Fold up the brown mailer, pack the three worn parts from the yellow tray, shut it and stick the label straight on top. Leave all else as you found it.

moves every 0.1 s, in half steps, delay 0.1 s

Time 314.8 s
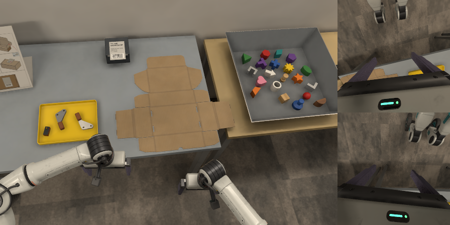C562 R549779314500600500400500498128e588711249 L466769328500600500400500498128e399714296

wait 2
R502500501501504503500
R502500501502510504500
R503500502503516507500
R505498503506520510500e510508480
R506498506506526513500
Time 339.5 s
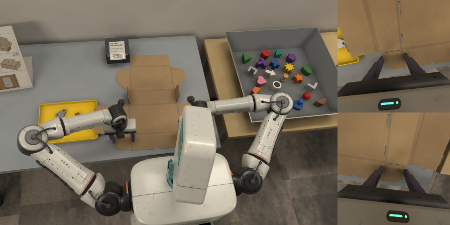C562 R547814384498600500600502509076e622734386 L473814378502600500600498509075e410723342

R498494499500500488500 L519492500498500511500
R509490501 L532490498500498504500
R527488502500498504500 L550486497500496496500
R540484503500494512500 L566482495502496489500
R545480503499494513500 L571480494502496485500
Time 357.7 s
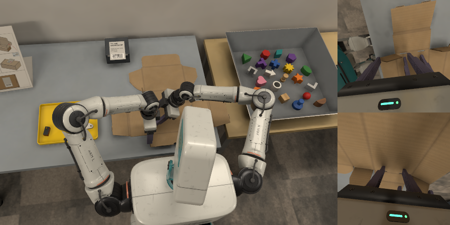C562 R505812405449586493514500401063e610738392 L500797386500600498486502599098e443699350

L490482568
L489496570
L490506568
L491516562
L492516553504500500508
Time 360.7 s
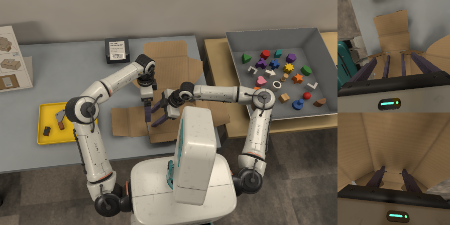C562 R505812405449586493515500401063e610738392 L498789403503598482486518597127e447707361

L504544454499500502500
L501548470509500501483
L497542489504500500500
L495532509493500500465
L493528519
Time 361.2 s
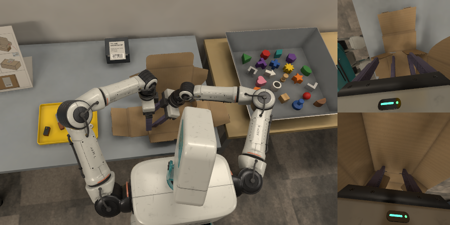C562 R505812405449586493515500401063e610738392 L499793398501600490486510598092e445704357

L496528519494500499479
L496530523500502500500
L495528520504502500481
L496530523513500501500
L496526519520500502484
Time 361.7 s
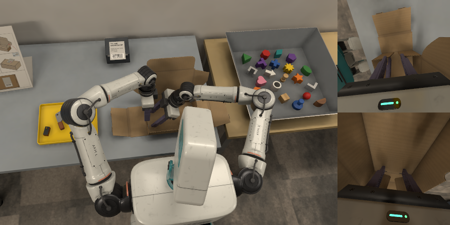C562 R505812405449586493515500401063e610738392 L498794403501600494486506599049e445705358

L496528514
L498522508504500500492
L496524507500500500500
R507516497500500496466
R526486499501500494500
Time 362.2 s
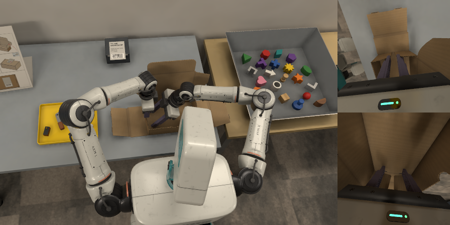C562 R505812405450586493514500401063e610738392 L498796404500600501486499599022e445704356

R552448498505498491460
R569422506512494491500
R579428508517490487487
R583434510520486486500
R587440510522482487496
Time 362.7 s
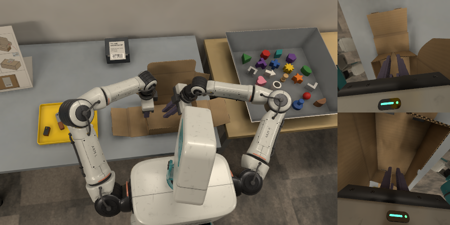C562 R523795406458591501521511403017e623728383 L498796404500600501486499599022e445704356

R589456511526468488500e562484455
R591474515530452488496e563500456
R593488516533440487500e565518457
R593494516535436488500e564526455
R592496518535436488500
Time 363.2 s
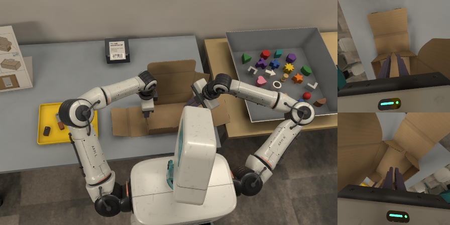C562 R548788409464592512562533429008e641730371 L498796404500600501486499599022e445703356

R592496518535436488492
R590500521532438489500
R589502527532442489500
R588508541527454490500
R586514556520466491500
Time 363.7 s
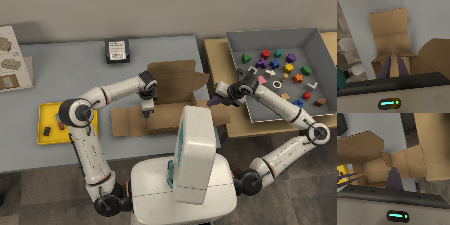C562 R573787416463591521590540483000e656740356 L498796404500600501486499599022e445703356

R585520565515474490500
R585522565515476490500
R583524564517476491500
R577532558516476493500
R558552539510486503500
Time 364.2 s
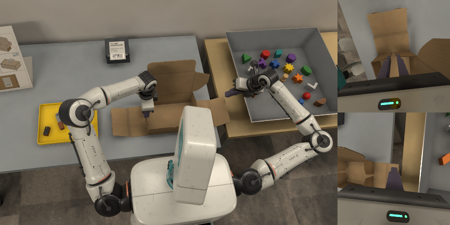C562 R596793432464590525593534511000e659745352 L498796404500600501486499599022e445703356

R537564520503496511500
R518544509
hold
R499502502
hold
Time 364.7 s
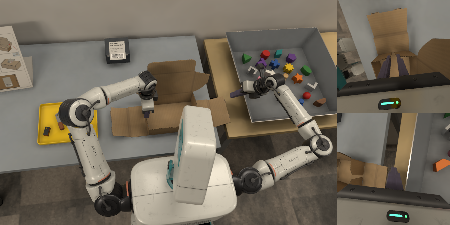C562 R601802435459588526591539513000e660749350 L498796404500600501486499599022e445703356

hold
hold
R498504503499500502500
hold
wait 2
R484532500e497498505
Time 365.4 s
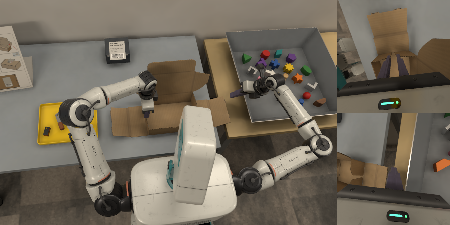C562 R601802435459587526591539513000e660749350 L498796404500600501486499599022e445703356

R467556497e497498505
R464536497499500506500e498500503
R467500497498500515500e501502498
R469482498498500520500e503504495
R467478497498500520500
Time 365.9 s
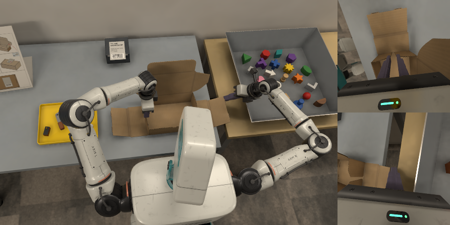C562 R593808434453584525588546513000e660749350 L498796404500600501486499599022e445704356

R469468498496498514500
R467458497499500509524
R467454497506504506500
R467462497513510505540
R464482497519514511540
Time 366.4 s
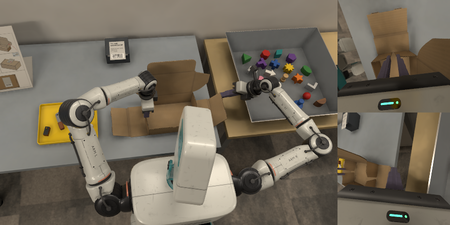C562 R584796432445578530583554512003e660748349 L498796404500600501486499599022e445704356

R464498497522516518540
R465504496518514517534
R465502496512512514520
R464502497510510515500
R466502498510510515500
